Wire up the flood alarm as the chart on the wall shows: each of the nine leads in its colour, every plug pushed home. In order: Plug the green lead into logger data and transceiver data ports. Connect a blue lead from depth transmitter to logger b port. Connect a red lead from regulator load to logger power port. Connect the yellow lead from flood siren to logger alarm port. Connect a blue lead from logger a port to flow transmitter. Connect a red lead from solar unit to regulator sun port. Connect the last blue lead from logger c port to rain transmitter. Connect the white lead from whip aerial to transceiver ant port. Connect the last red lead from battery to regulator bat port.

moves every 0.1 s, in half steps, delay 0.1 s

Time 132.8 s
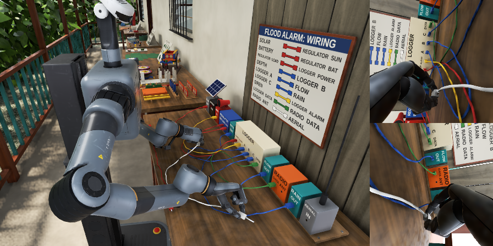C527 R545656393551574456578483560003t516533623i525559625m506545563r486543556e446586343 L517657504532573561406518528001t515465623i525441625m506455564r486457557e420638549

R531494486502474499500t502509498 L563496419498538501500e570506490
R531492486500474500500t502508498 L563494419497540499500
R529492487500474500500t502510497i499490496 L560494418497540499500
R530492489500474500500t503512496i499488495 L558492419498538501500
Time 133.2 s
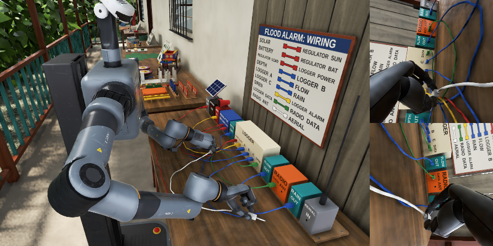C527 R552655391558574467565482574003t516533623i525559625m506545563r486543556e447581342 L532656486547573550417518553001t515465623i525441625m506455564r486457557e435640546

R531492486500474500500t503514496i499487495 L558490415498532501500
R535490484500474500500t504516495i499485494 L557490413498526501500
R535490484500474500500t504517494i499483493 L554488410497522499500
R535488486502474499500t504518494i498482493 L553486408497518499500e585480460
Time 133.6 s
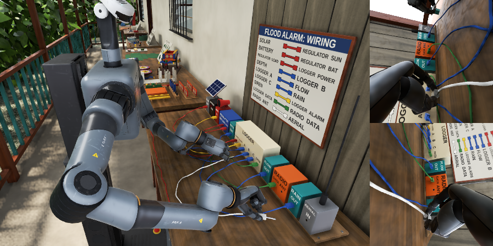C527 R560653388564574479549483586002t515534623i525559625m506545563r486543556e445586343 L545654467556573538431517570001t515465623i525441625m506455563r486457557e450639539

R535488486503474501500 L551486407498516501500e595470462
R535488486501474502500 L549484408498516501500e578470450
R535486486500474500500 L549482408498516501500e562470437
R533488485500474500500 L546482407498516501500e554468434
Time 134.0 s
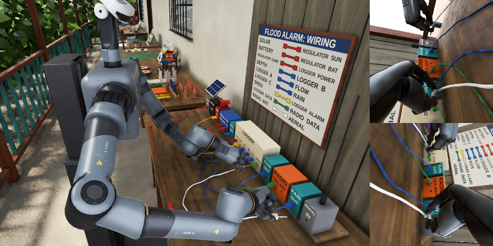C527 R568651386566574492531482593001t514534623i525559625m506545563r486543556e448594345 L557651447561573531440518578001t515465623i525441625m506455563r486457557e468634529

R535486484500474500500 L546482407498516501500e553462432
R535486486500474500500 L546484407498514501500e565446445
R535486486500476500500 L543486415498514501500e570432456
R534484487500476500500 L538488428498512501500e562432461
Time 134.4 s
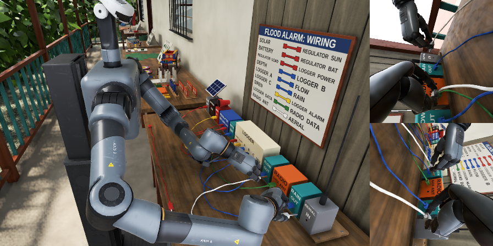C527 R575648383567574506512482598001t514534623i525559625m506545563r486543556e457598347 L567647426563573524448517584001t515465623i525441625m506455563r486457557e481625515

R526486490500480500500t506515495i499485494 L528490446498510501500e545442469
R518490492500486500500t505509497i499490496 L519492463e532456479
R509494496t505507498i499492497 L509494481498504501500
Rt504508498 Lt506486496i499514495
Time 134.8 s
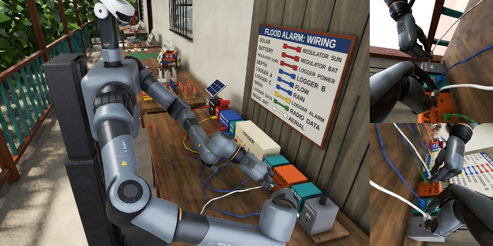C527 R581645381566574515499482598002t516533623i525559625m506545563r486543556e467599350 L573645415565573520453517587001t515465623i525441625m506455563r486457557e492612508

Lt505491498i499509497
Rt502509498 L501500502t505493499i500507498
hold
Lt502492498
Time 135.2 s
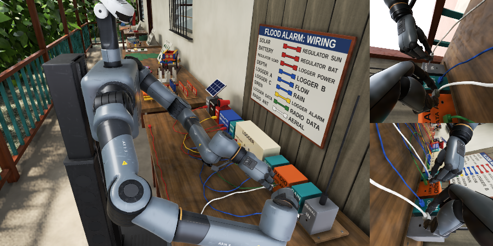C527 R580645381565574515499482598003t517533623i525559625m506545563r486543556e467599350 L573645415565574520454517587003t517467623i525440625m506455563r486457557e492612508

hold
R500498500500498500500
R501508502 L501508502
R501524502499498503500 L503524501498500501500e508492503
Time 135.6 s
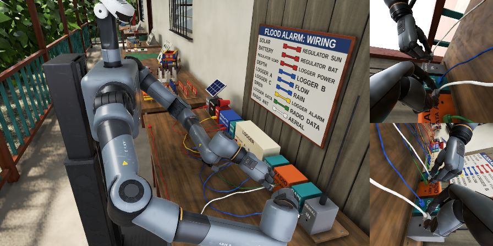C527 R581645381565574515498482598003t517533623i525559625m506545563r486543556e468599350 L573645415565574519454518587003t517466624i525440625m506455563r486457557e492612508

R503536501499496503500 L505536502499502503500e513484505
R503540503499496503500 L506538504t502491497i499509497e512484503
R508534503 L509534505499502503500t501492497i499508497e511486500
R512520503 L513520505e510486498
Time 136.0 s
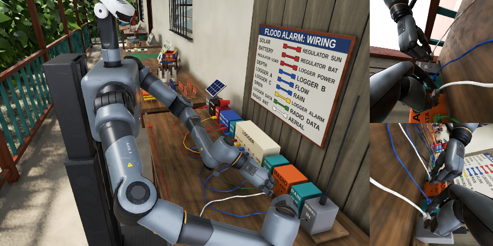C527 R581653382564575516496482598003t517533623i525559625m506545563r486543556e470601353 L574652415564575518455518587003t517466623i525440625m506455563r486457557e494609508

R515508504500498500500 L515508504t502492498e510486498
R513502505 L513504505e510486498
R511500504 L512500503e509486500
R510500502 L511500504e509486500
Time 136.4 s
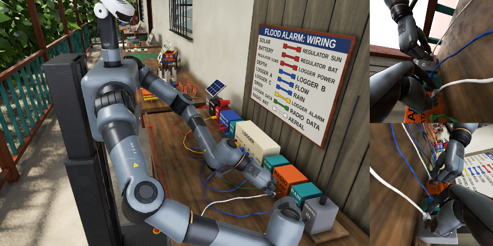C527 R584655383563575517495482598003t517533623i525559625m506545563r486543556e474603355 L577654416564575518455518587003t516466623i525440625m506455563r486457557e496606508

R511500504 L511500504501500502500e508488499
R512498503500502500500 L511500504e507488497
R510500502 L508502503500498500500e505490498
R505500502t501510497 Lt501491497i499509497
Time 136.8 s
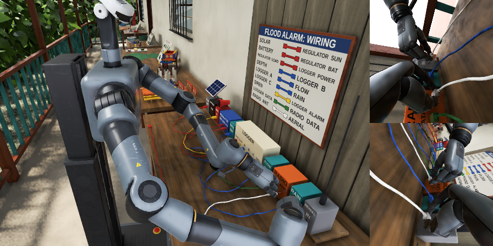C527 R586655383563576516496482598003t517533623i525559625m506545563r486543556e476604356 L579654417564575518455517587003t517466623i525440625m506455563r486457557e498603508

Rt501512496i499489496 Lt501489497i499510497
Rt501513496i499487496 Lt502487496i499512496
Rt502515495i499486494 Lt503486496i499514495
R505500502t503522492i498478490m500500501 L506502504t503479492i498521491
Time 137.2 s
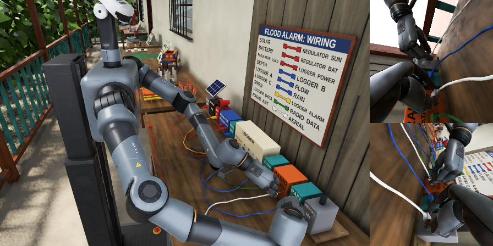C527 R586655383563576516496482598002t516533623i525559625m506545563r486543556e476604356 L579654417564575518454517587002t516466623i525440625m506455563r486457557e498603508

R508502503500502500500t505527489i498474487 L510502507t504474489i498526487
R511502506i498474487 L513504510500498500500i498526487e504490500
R517502508500502500500t506527489 L519506513500496500500t506474489i498526487e506486499
R522504510m500500499 L527508516t506474489e505486498
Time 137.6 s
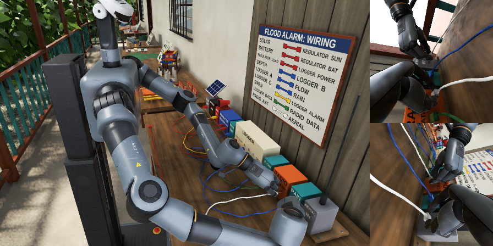C527 R588655383564576515498482598001t514534623i524558625m506545564r486543556e477604357 L580655417564575518454518587000t515464622i525441625m506455563r486457557e499601507

R524504509500502500500 L531508519500496500500e505488498
R526500510 L534508522e505488498
R531502510 L538508522e505488496
R534504511 L544510524e505486496
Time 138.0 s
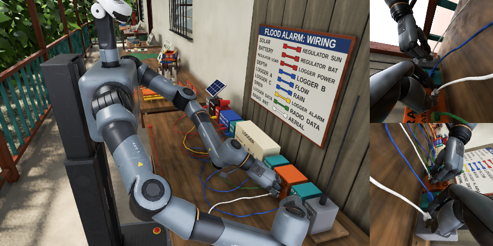C527 R589655383564576515499482598001t515534623i525558625m506545563r486543556e479604358 L581654417564575518454518587000t515464622i525440625m506455563r486457557e500599507

R534504511 L546510525e504488494
R526504510 L536508521t506477490i498528486e503492497
R521502508499500498500t505526489i498473486
hold
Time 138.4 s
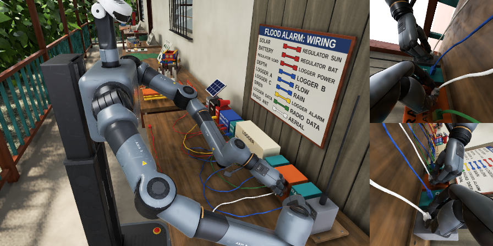C527 R591655384564576515499482598001t515534623i524558624m506545563r486543556e482604360 L585655418564575518454518587000t514463622i525440625m506455563r486457557e501597505

L524508520
hold
R518502505t503514496i499486495 L521508517t503488496i499515495
R509500505t500500501i500499500 L511504510t500501500i500501500e503494501
R503498503t500499500i500501500 L505502506i500499500e504492500
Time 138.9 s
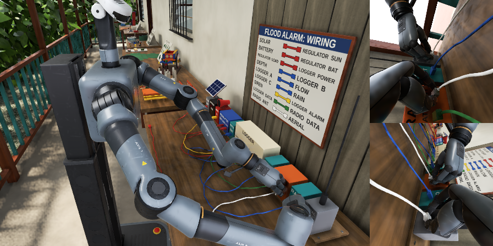C527 R591655384564576515499482598002t514533623i524558625m506545563r486543556e481604360 L585655418563575518454518587000t514464622i525440625m506455563r486457557e501596505

R500498500t500499500i500502500 L501502502t500502500i500499500e503492497
R493496499t500500499i500502500 L497498499t500502500i500500499e501496497
R492492497t500499499i500503500 L496494500t500503500i500499499
R489486496t502497499i501506500m500499504r500499504 L490484498t501506501i500497499m500501504r500501504
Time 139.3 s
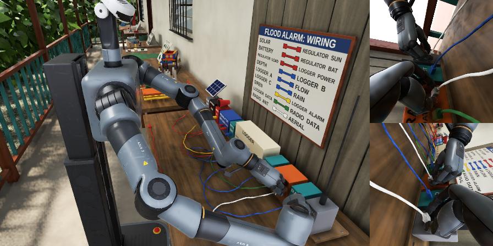C527 R592655385564576515498482598006t514529623i525559625m506545563r486543556e480604359 L585655418563575519452518586004t514466622i525436625m506455563r486457556e501595506

R484474494t503496500m500498507r500499505 L484468494t502506501i500497499m500502507r500501505
R474464490500502500500t502497500i500504500m500498508r500499505 L470458502500498500500t502505501m500502507r500501505
R462456489500504500500t501499501m500500506r500499505 L454454520500494500500t502503501i500500501m500500506r500501505
R456464489500510500500m500501505r500499505 L449464547500488500500i500501501m500499505r500501505
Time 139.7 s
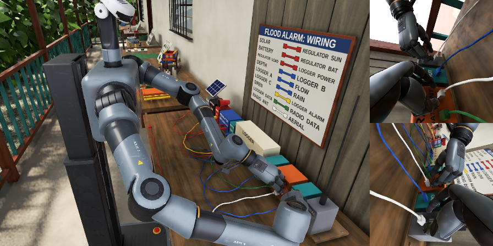C527 R588650384564576515499482598011t516526623i525565625m506543569r487542561e476601355 L581649418563575520452518586010t515472623i525433624m506457570r487458561e503593509

R453480493500522500500i500501500r500499504 L447484572502482499500t501501500r500501504e510496572
R454496494500530500500t501500500 L448502589502476499500e503504571
R454502494500530500500m500500501r500500501 L448508594501474502500e496510570
R454504494500530500500r500500501 L448508595501474502500e492512569
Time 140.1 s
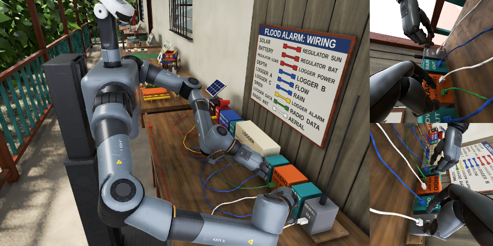C527 R578645381565576504514483598012t516526624i525566625m506544574r487540566e462596347 L570644432561574527442519579012t517473623i525434625m506456574r487460566e505592524

R454504494499532498500 L449506593502474499500e488514562
R453504493499532498500 L447506592502474499500e485514559
R452506491500532500500 L447506592502474499500e482514558
R453506493500532500500 L449508591503474501500e479514555
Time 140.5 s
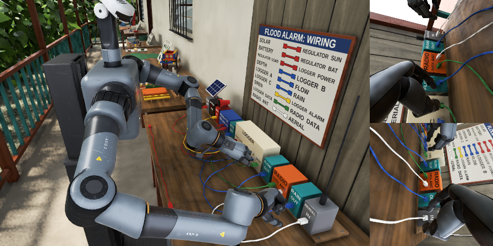C527 R568646379565575488536483592013t517526623i525566625m506544575r487540567e448590344 L558645452555574538428519567012t517473623i525434625m506456575r487460566e503594539

R454506494500532500500 L449508591503474501500e476514554
R453506497499532498500 L448506594502474499500e474512555
R452504500499530498500 L447508592502474499500e472512554
R452504502500532500500 L449508591503474501500e468510551
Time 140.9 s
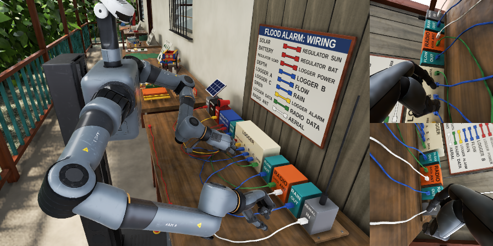C527 R557647377560575473557483580013t517526623i525566625m506544575r487540567e440580342 L546646472548574547417519553012t517473623i525434625m506456575r487460566e497597552

R454506505500532500500 L449506591503474501500e465508553
R449506508498532501500e508450499 L448506594502474499500e461508555
R442506513498532501500e504462500 L449508591502474499500e460504553
R438506519497532499500e500482500 L449508593502474499500e458500552
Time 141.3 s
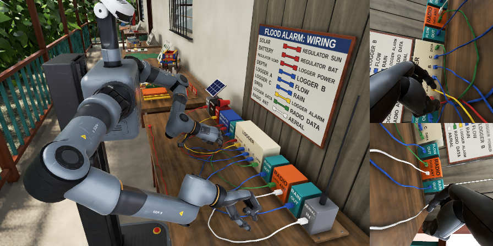C527 R546648377552575460575483564013t517526623i525566625m506544575r487540567e439569341 L535647492538574555409519537012t517473623i525434625m506456575r487460566e489598564

R435506522497532499500e500498500 L448508594502474499500e452498554
R435506527498532501500e502512499 L447506592501474502500e448494554
R440504531500534500500e502536499 L449506591501474502500e447488552
R443504534499534498500 L449506591502476499500e444484551
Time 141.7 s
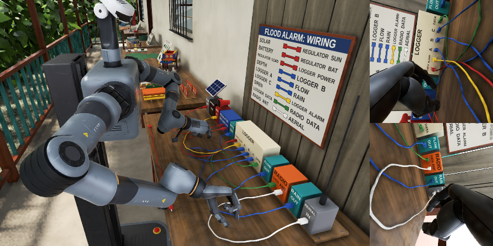C527 R532650381541575448588483545013t517526623i525566625m506544575r487540567e439568341 L523649512528574561404519520012t517473623i525434625m506456575r487460566e479597576

R444506536498532501500 L449506593502476499500e439480549
R443506539498532501500 L449506593502474499500e438472547
R443504539500532500500 L448506594502474499500e436464544
R448504534500530500500 L453506585502478499500
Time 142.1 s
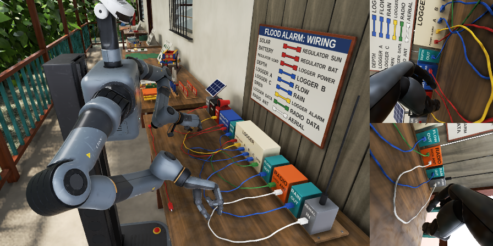C527 R519651388528574439596482522013t517526623i525566625m506544575r487540567e436585343 L511650532517574566402520503012t517473623i525434625m506456575r487460566e465592586

R454504529498526501500 L460504573501480502500
R461504526498522501500e480574538 L466504561501482502500e427488524
R462504523500522500500e467574548 L467504559500484500500e399508519
R459504525500524500500e453578562 L464504562502484499500e388510515
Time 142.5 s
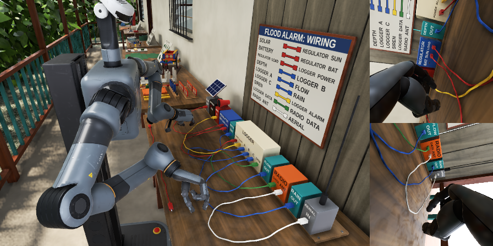C527 R508651395515574434598482503013t517526623i525566625m506544575r487540567e431603350 L501651548506574567403520488012t517473623i525434625m506456575r487460566e451586593

R456504529500524500500e450572570 L465502564502484499500e401498509
R461504526500522500500e454556569 L470502555502486499500e425488505
R472504517498516501500e462540557 L479502540502490499500e451486502
R486502508498508501500e479520531 L489502520e476494500
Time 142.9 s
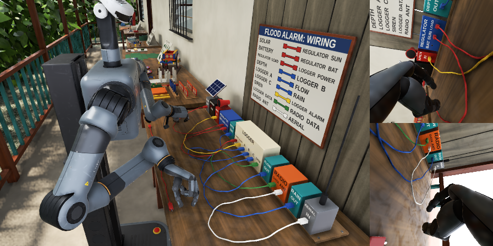C527 R498652401503574433597482484013t517526623i525566625m506544575r487540567e419620366 L493652563498573568405520476012t517473623i525434625m506456575r487460566e428585595

hold
hold
hold
B498500502
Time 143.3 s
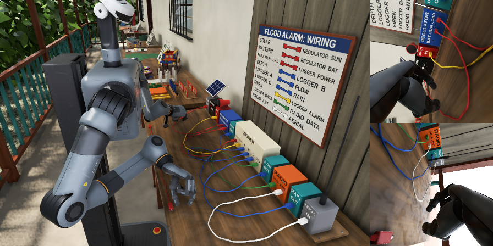C527 R497652402501574432597482482013t517526623i525566625m506544575r487540567e418621368 L492652564497573569405520475012t517473623i525434625m506456575r487460566e427584595

R500500500 B490500512
B476499530
L492498501e467522491 B462498547
R490496502 B454498556
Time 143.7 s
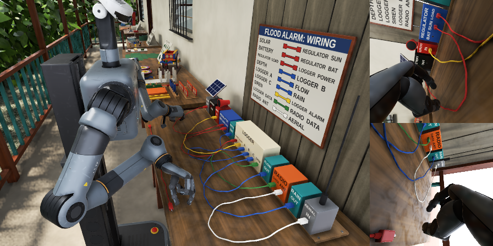C527 R496653404504574432597483486013t517526623i525566625m506544575r487540567e417621367 L485652566494573568406519471012t517473623i525434625m506456575r487460566e417584595

B455498553
B463498543
R510504498 B478499525
hold
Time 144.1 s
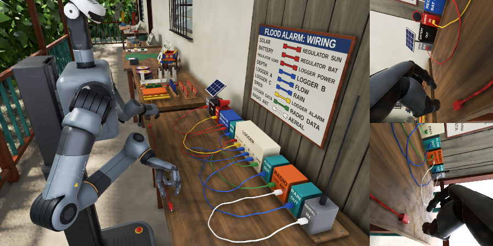C527 R484652413515574434598481502013t517526623i525566625m506544575r487540567e415621364 L447652571484573567412521457012t517473623i525434625m506456575r487460566e375587587

R506502499 L510502502e531478515
L507502501
R500500500
hold
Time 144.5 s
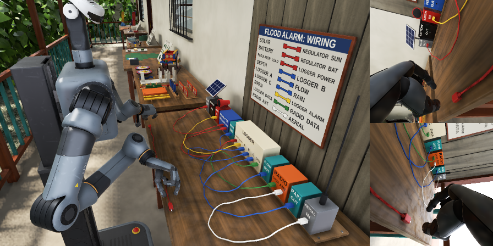C527 R484652413515574434598482503013t517526623i525566625m506544575r487540567e414621363 L447652571483573567412520456012t517473623i525434625m506456575r487460566e376584588

hold
hold
hold
R501520502e484504509 L501520502
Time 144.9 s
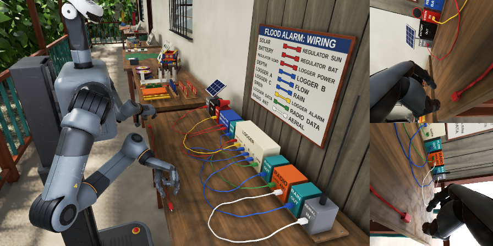C527 R484652413515574434598482503013t517526623i525566625m506544575r487540567e414621364 L446652571483573567413520456012t517473623i525434625m506456575r487460566e376584588

R501540502e471506518 L498540501
R501552502e478506514 L497550503501498502500
R501552502500498500500 L499552503
R501544502 L500544500
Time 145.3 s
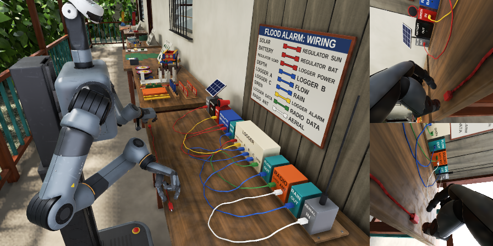C527 R484659413515574434598482503013t517526623i525566625m506544575r487540567e410622366 L445659572482572567413520455012t517473623i525434625m506456575r487460566e376589587

R500532500 L500530500
R499518498 L500516500
L500508500
hold
